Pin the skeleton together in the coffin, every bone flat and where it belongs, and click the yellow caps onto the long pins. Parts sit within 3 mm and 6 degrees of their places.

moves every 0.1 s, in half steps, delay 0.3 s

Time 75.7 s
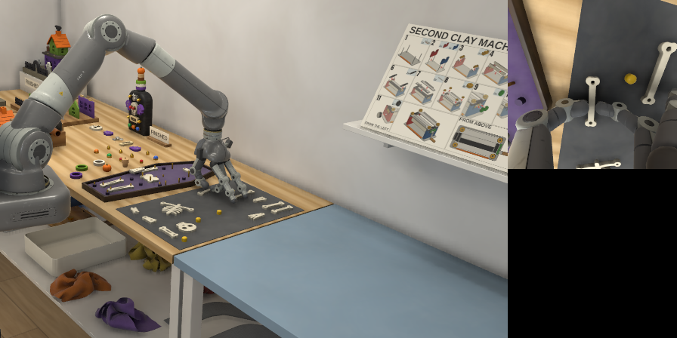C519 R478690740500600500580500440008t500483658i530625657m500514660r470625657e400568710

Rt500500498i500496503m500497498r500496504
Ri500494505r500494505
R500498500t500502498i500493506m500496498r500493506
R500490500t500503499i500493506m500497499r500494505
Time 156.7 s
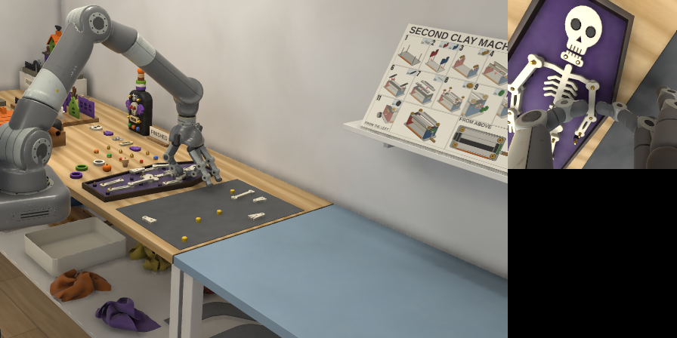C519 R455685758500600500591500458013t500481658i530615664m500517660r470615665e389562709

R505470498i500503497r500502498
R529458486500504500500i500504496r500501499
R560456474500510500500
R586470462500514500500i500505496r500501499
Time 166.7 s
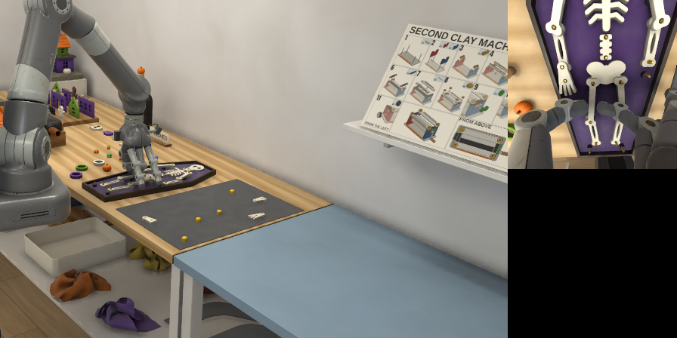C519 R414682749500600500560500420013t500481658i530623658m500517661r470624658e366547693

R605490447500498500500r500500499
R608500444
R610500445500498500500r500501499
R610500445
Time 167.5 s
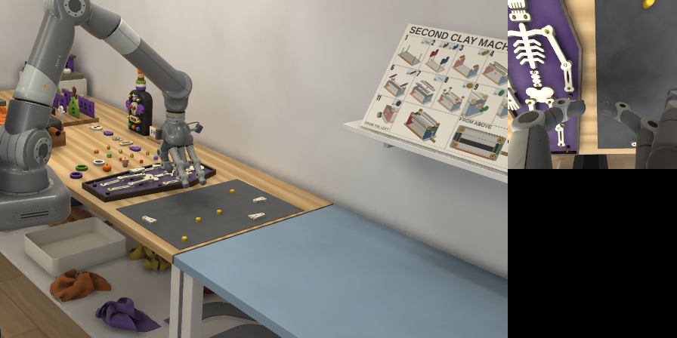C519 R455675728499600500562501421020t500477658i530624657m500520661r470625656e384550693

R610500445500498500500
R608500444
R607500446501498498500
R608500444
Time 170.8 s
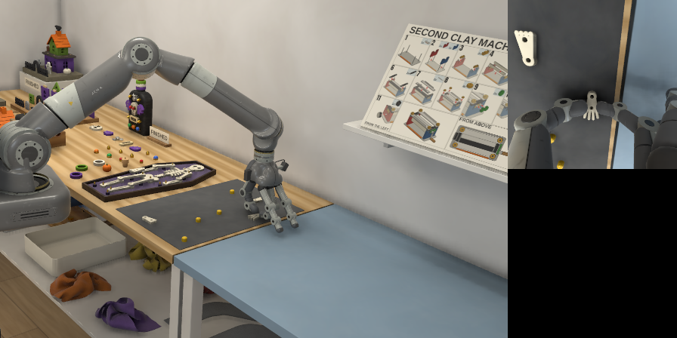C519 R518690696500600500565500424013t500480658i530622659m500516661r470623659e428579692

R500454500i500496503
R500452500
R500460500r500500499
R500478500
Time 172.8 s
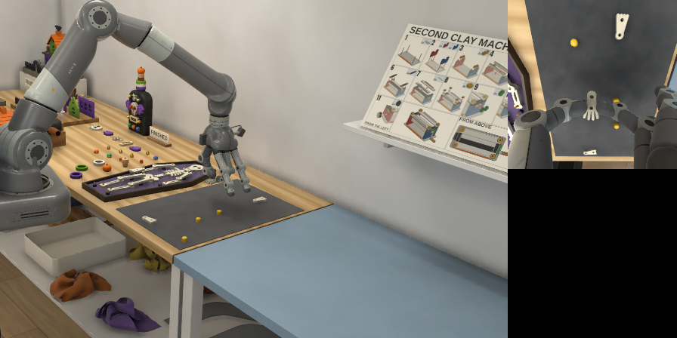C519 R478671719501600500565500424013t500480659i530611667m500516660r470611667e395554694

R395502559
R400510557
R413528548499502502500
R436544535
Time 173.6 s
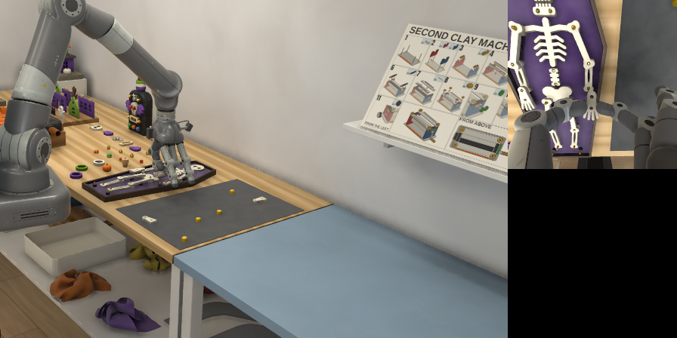C519 R440678740500600499563499423013t500480659i530611668m500516660r470611667e375549694

hold
hold
hold
R500500500
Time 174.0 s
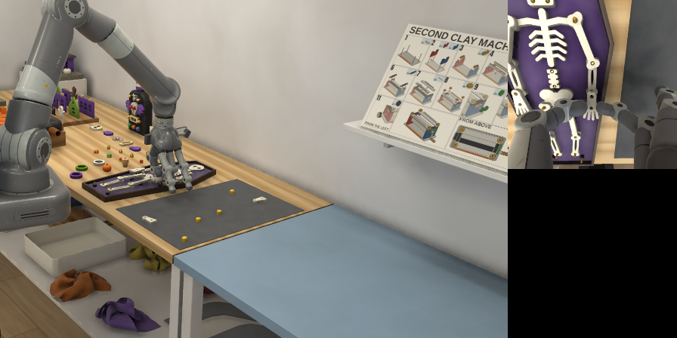C519 R439683740500600499564500423013t500480658i530611668m500516660r470611667e376550697

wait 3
R500502500
R500506500
R500508500
R500508500
R498508499
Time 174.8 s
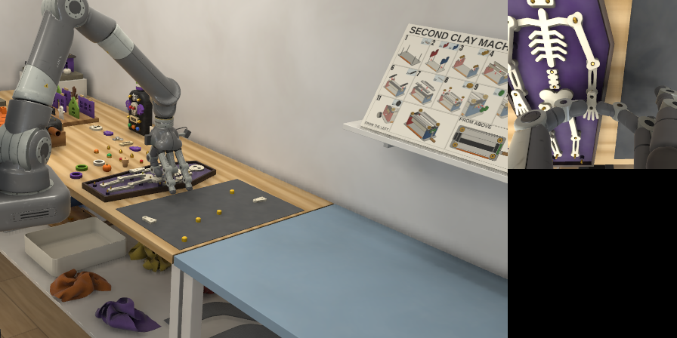C519 R439683740500600500564500423013t500480658i530611668m500516660r470611667e376551698

R498508499
R500506500
R500504500
hold
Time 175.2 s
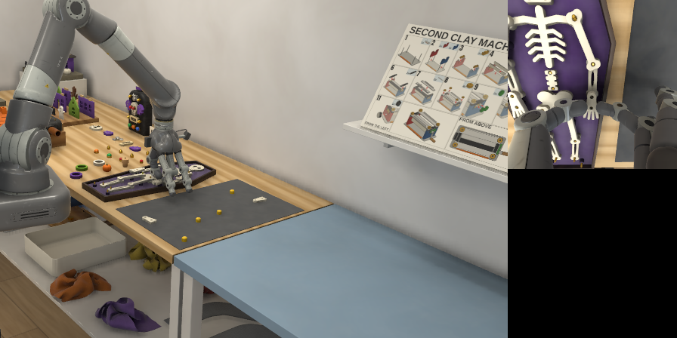C519 R439685740500600500564500423013t500480658i530611668m500516660r470611667e377551699

hold
Rt500502499m500497499
R500498500t500501500m500499500
Rt500499500m500501500
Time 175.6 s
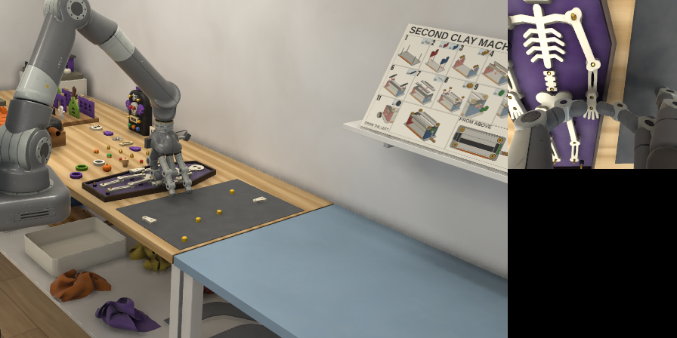C519 R439686740500600500564500423013t500480658i530611668m500516660r470611667e377552699

R500498500t500497500m500502500
Rt500496500m500504500
R501498498t500497500i500506496m500504500r500506496
Rt500499500i500509493r500510493
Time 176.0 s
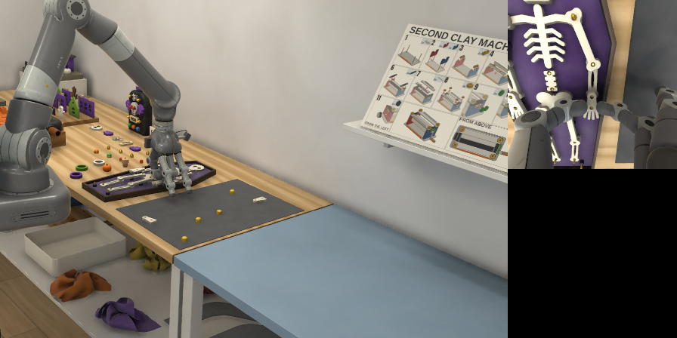C519 R439685740500600500564500423013t500480659i530611668m500516661r470611667e377551699

Rt500500499i500510492r500510492
R500498500i500508494r500508494
R500482500i500505496r500505496
R507464499
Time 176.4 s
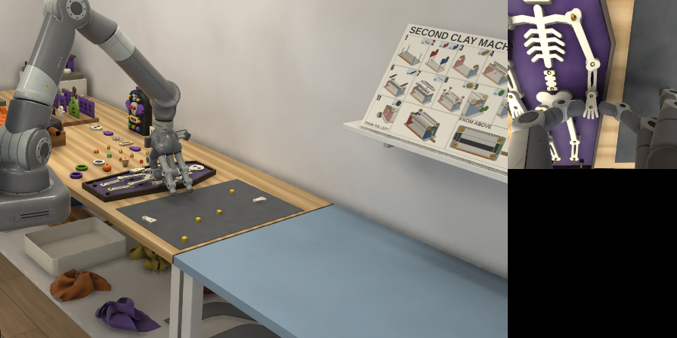C519 R439685740500600500564500423020t500477658i530617663m500520661r470618663e377551699

R541456494i500501499r500501499
R582458487i500501499
R611476484
R622492480r500502498
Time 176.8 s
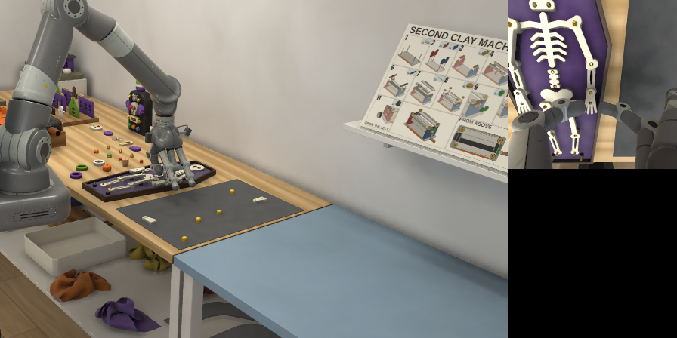C519 R441680740500600500564500423020t500477658i530623658m500521661r470624657e376550697

R626500480r500503497
R626500480
R626500480
R626500480
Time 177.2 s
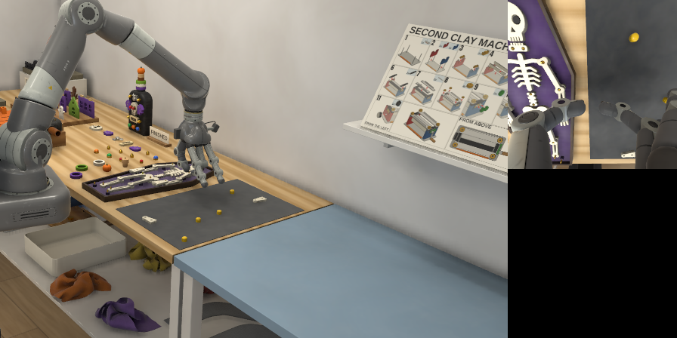C519 R465675736499600499564500423020t500477658i530624657m500521661r470622659e387554699

R626500480
R623502481
R614514483r500504496
R597524486
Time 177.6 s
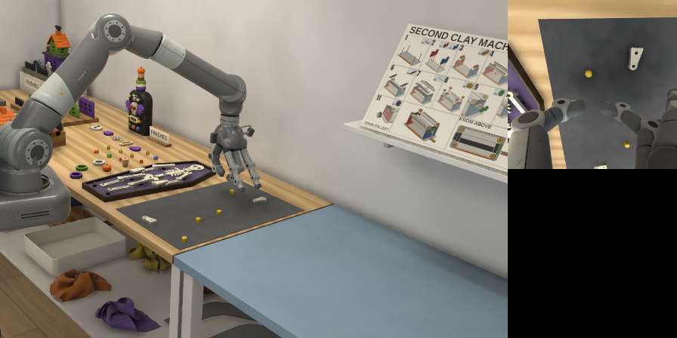C519 R497675731499600499564500423020t500477658i530624657m500521661r470622659e410570704

R560532492
R526534497
R506522501502500496500
R500510500
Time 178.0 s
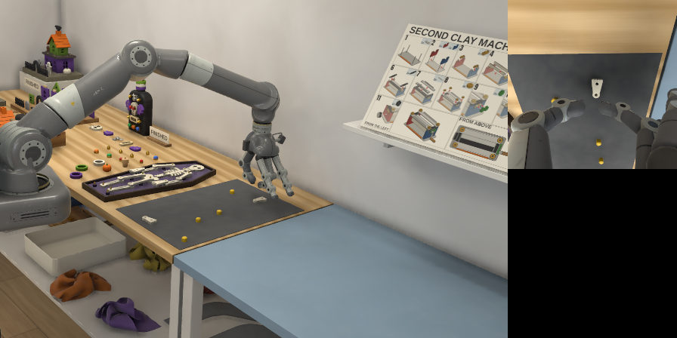C519 R518680728499600499564500423020t500477658i530624657m500521661r470622659e426585702

hold
hold
hold
R500500500
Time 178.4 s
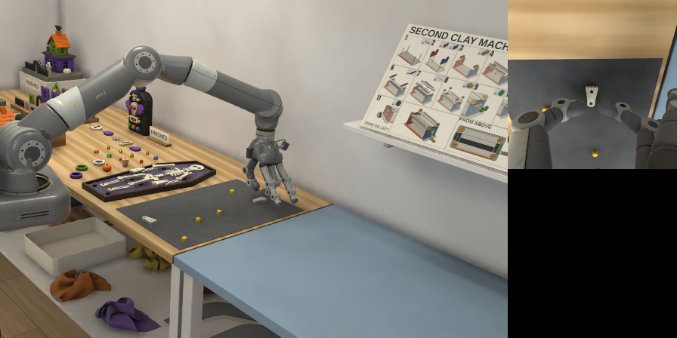C519 R518683727500600500564500423020t500477658i530624657m500521661r470622659e427586703

R500502500
R500510500
R499520502
R500524500
R500524500
R500518500
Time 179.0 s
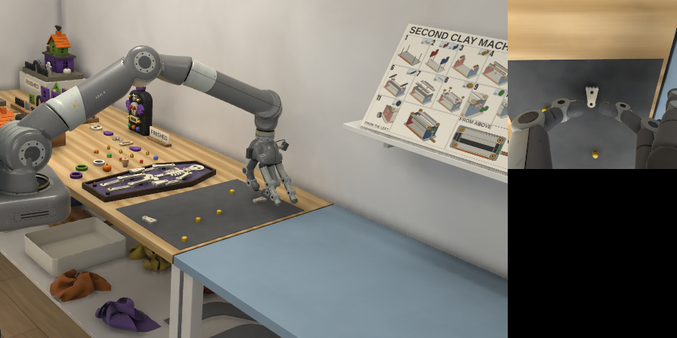C519 R518685728500600500564500423020t500477658i530624657m500521661r470622659e427587703

R500512500
R500506500
hold
hold
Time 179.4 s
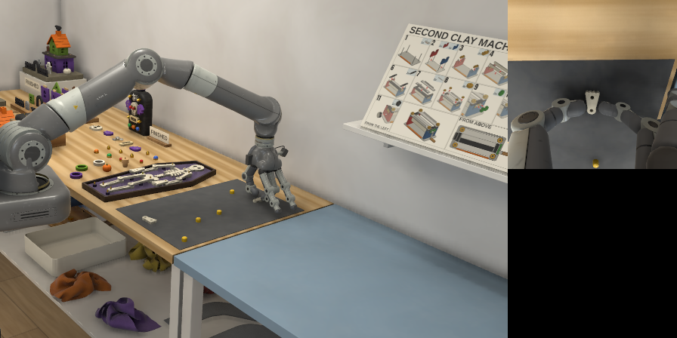C519 R518689728500600500564500423020t500477658i530624657m500521661r470622659e428589703

Rt500504500m500495499r500502498
Rt500505500m500494499
hold
Rt500504500m500495500r500503497
Rt500500499i500499501m500497498r500503498
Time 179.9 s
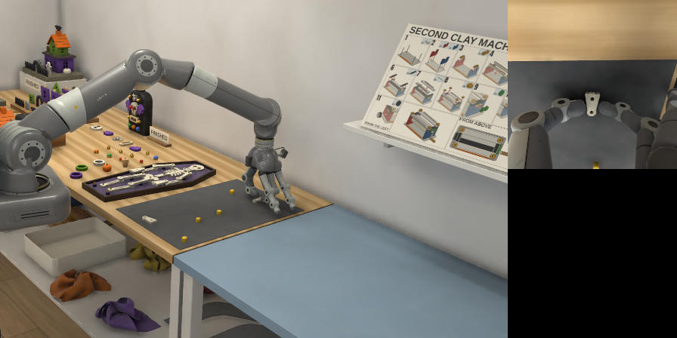C519 R518690728500600500564500423017t500478658i530624657m500518660r470622660e428589703

Ri500494505r500499500
R500500500i500493506r500498502
R500492500t500502499i500492506m500497499r500494505
R500480500i500493505r500492506
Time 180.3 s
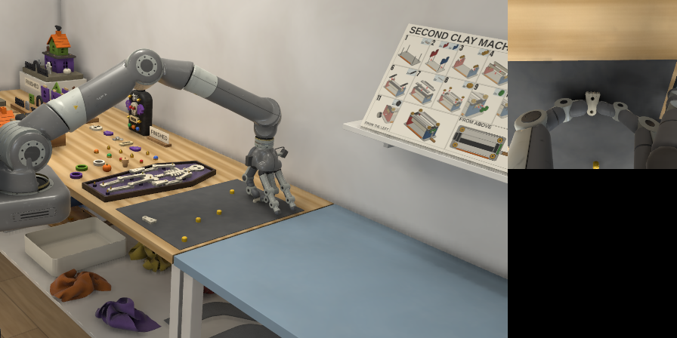C519 R518690728500600500564500423013t500480658i530624658m500517661r470622660e428589703

R500464500i500494504r500496503
R500454500i500496503r500497502
R500452500i500497502r500497502
R500460500
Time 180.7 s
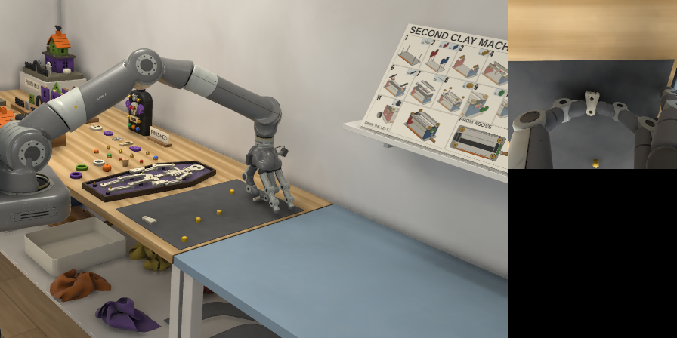C519 R518687728500600500564500423013t500479658i530614665m500516660r470615665e427587703

R500476500
hold
hold
hold
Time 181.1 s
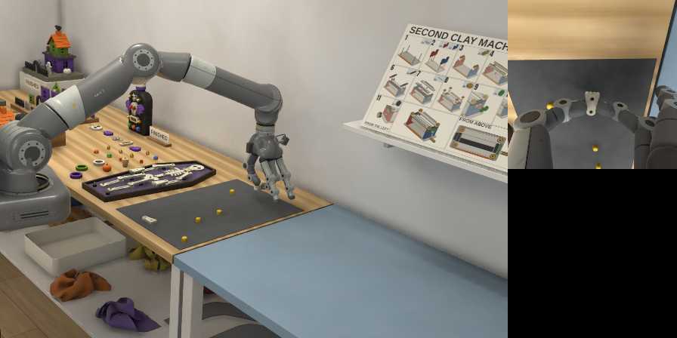C519 R518678728500600500564500423013t500479658i530611667m500516660r470612667e426584702

R493486501500496500500
R479472501500488500500
R445470499500468500500
R412476501500450500500
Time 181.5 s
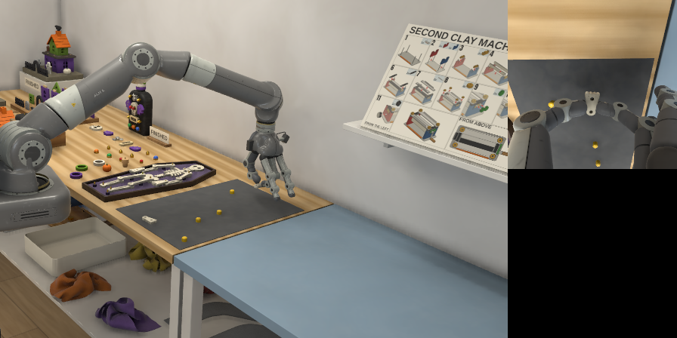C519 R518676728500600500565500424013t500479658i530611668m500516660r470611667e425583702

R389486503499438502500
R381494501499432502500
R381500501499430502500
R379500500499430502500
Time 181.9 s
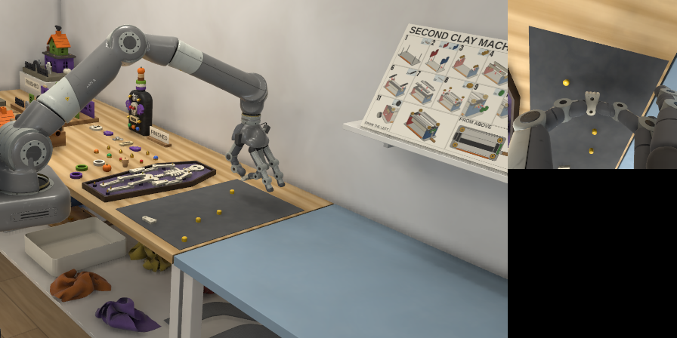C519 R500671728500600500587500450013t500479658i530611667m500516660r470611667e412568698

R378500502499432502500
R379498500499432502500
R379498500499432502500
R381500501499432502500
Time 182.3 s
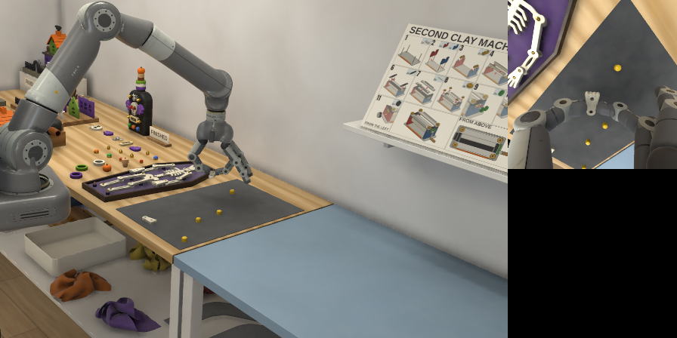C519 R477671728501600500600499496013t500479658i530611667m500516660r470611667e400556692

R380500503499432502500
R380500503499432502500
R381500501497432501500
R381500501499432502500
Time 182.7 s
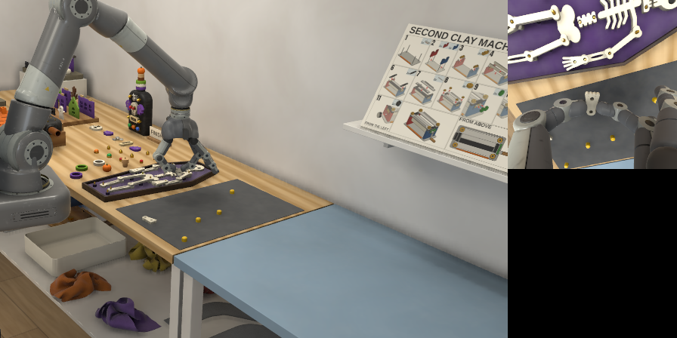C519 R450671729501600501588499547013t500479658i530611667m500516660r470611667e386546681

R381498501499432502500
R379500500499432502500
R381502501499432502500
R385508503499434502500
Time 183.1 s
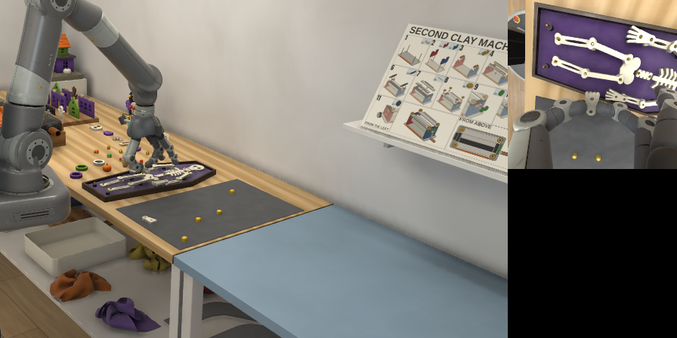C519 R420671729501600500545499589013t500479658i530611667m500516660r470611667e372540668

R405528502499446502500
R430546501499460502500
R463548502498480504500
R488536501501494503500
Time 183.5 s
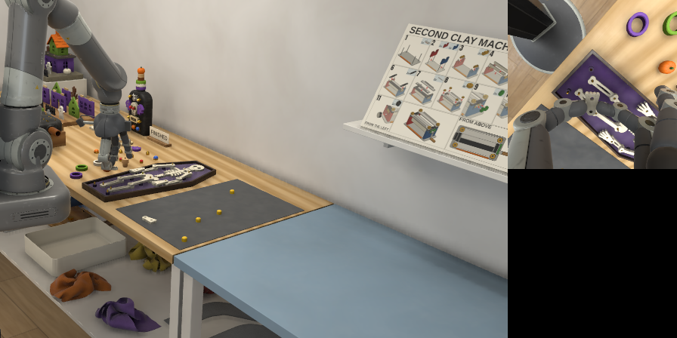C519 R395674729501600500498500600013t500479658i530611667m500516660r470611667e365538662

R500520500
R500508500
hold
hold
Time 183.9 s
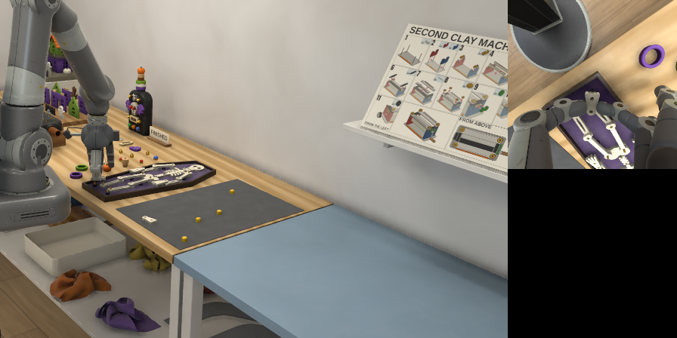C519 R390682729500600500487500599013t500479658i530611667m500516660r470611667e367539667

R503500499
hold
R500500500
hold
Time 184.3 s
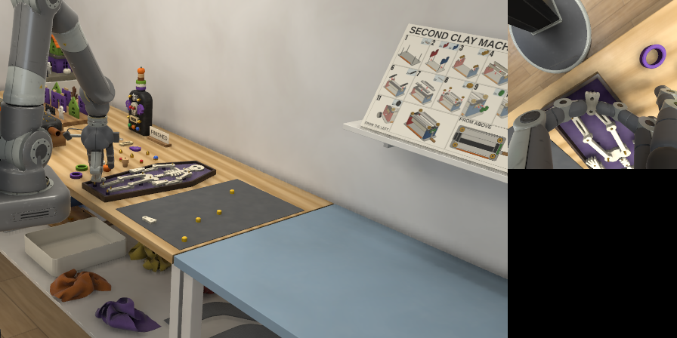C519 R390682729500600500488500599013t500480658i530611667m500516660r470611667e367539668

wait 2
R500504500
R500506500
R500508500
R500508500
R500508500
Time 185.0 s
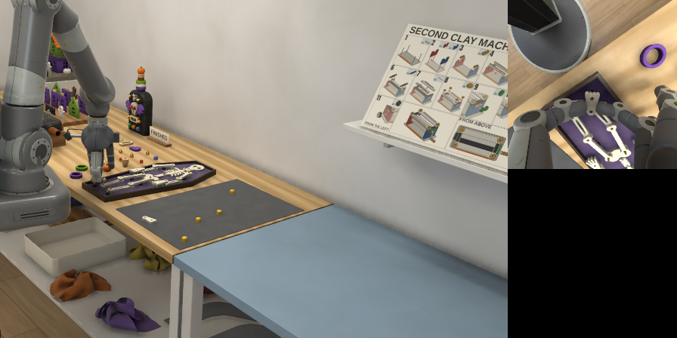C519 R390683729500600500488500599013t500480658i530611667m500516660r470611667e367539668

R500506500
R501506498
hold
R500502500
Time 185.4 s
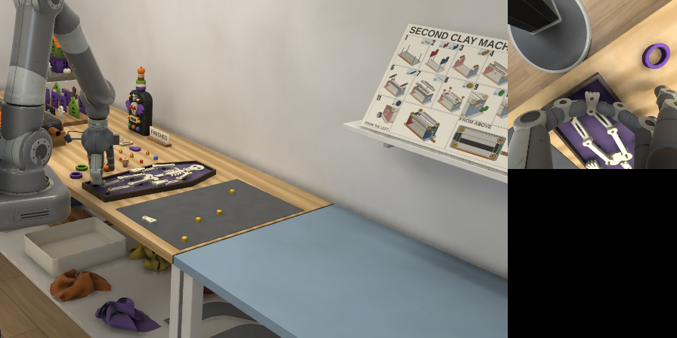C519 R390685729500600500488500599013t500480658i530611667m500516660r470611667e368539670

hold
hold
hold
R500498500t500501499m500498499
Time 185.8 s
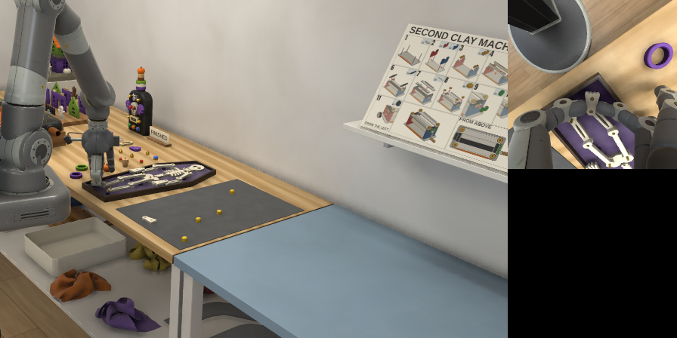C519 R390686729500600500488500599013t500480658i530611667m500516660r470611667e368540671

Rt500499500m500499500
R500498500t500498500m500502500
R500498500t500497500m500503500
Ri500504497m500505500r500504497
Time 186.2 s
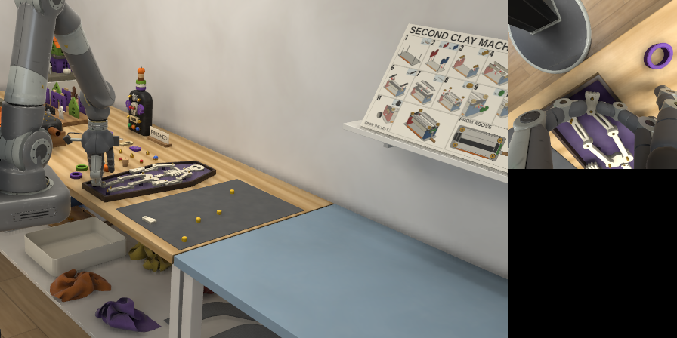C519 R390685729500600500488500599013t500480658i530611667m500516660r470611667e368540671

Rt500499500i500509494r500508494
Ri500510492m500502500r500510492
Ri500508493r500509493
R500496500i500506495r500506495
